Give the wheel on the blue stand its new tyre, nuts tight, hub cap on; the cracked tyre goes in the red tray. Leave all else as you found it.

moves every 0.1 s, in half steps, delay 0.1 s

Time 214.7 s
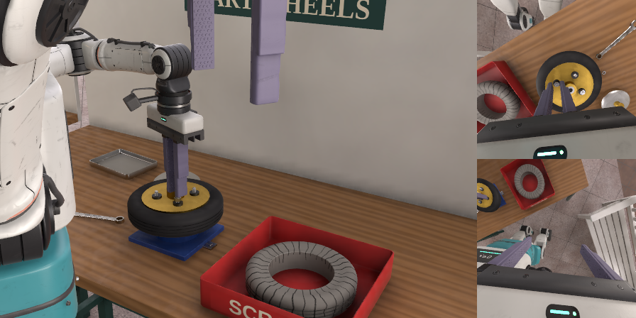C524 R501533379500600500544500410128e472502320 L473622497500600500420500560018e415561544

L500500500500384500500
L500500500500384500500
L500500500500384500500e500496500
L500500500500384500500
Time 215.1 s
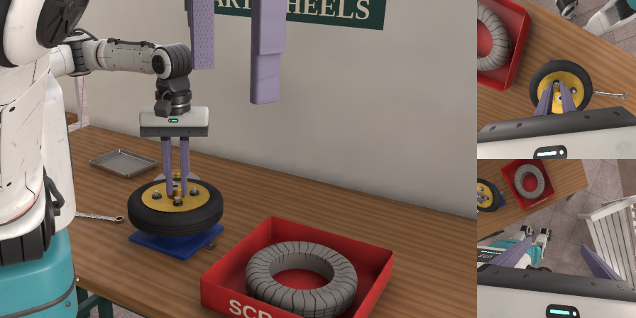C524 R501533379500600500544500410128e472502320 L473622497500600500403500476018e415561544

L500500500500384500500
L500502500500382500500e498494500
L500500500500382500500
L500500500500384500500
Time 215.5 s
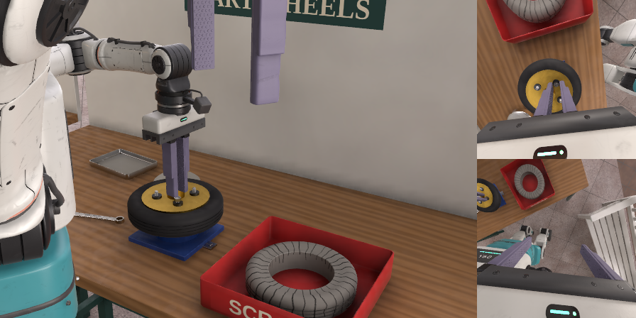C524 R501533379500600500544500410128e472502320 L473622497500600500459500409018e415560544

L500500500500384500500
L500500500500384500500e500496500
L500500500500384500500
L500500500500384500500
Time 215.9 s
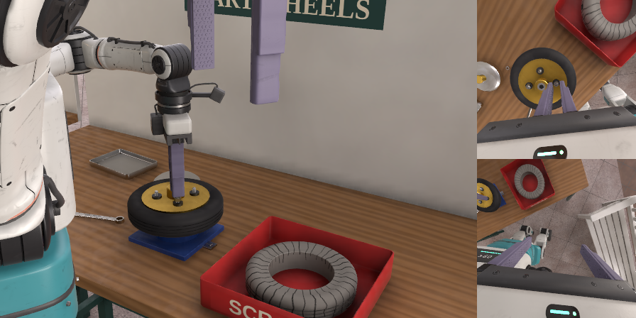C524 R501533379500600500544500410128e472502320 L473622497500600500545500411018e415560544

L500500500500384500500e498494500
L500500500500384500500
L500500500500382498500
L500504500500384498500
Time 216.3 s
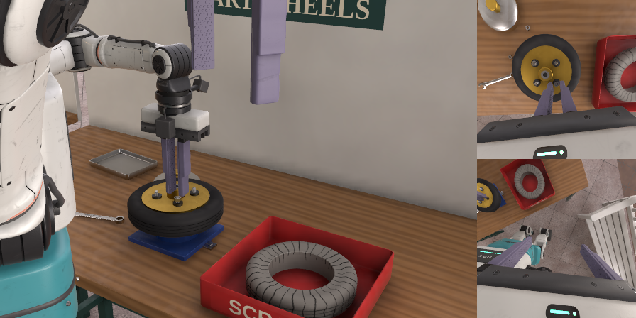C524 R501533379500600500544500410128e472502320 L473622497500600501598500479018e415559544

L500516500498390500500e498500500
L500526500498404500482
L500520500500442500500
hold
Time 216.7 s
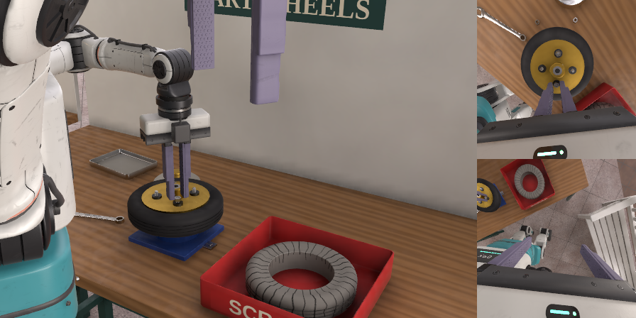C524 R501533379500600500544500410128e472502320 L473626497500600500585500552015e415560544

hold
L500502500500508500500
L500502500500550500500
L500502500500594500500
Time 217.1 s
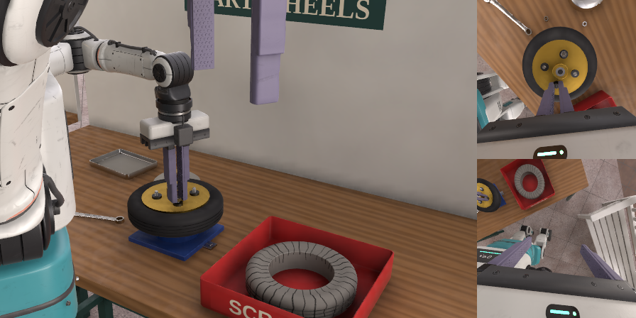C524 R501533379500600500544500410128e472502320 L473626497500600500587500549012e415560544

L500502500500612500500
L500502500500616500500e498498500
L500502500500616500500
L500502500500616500500
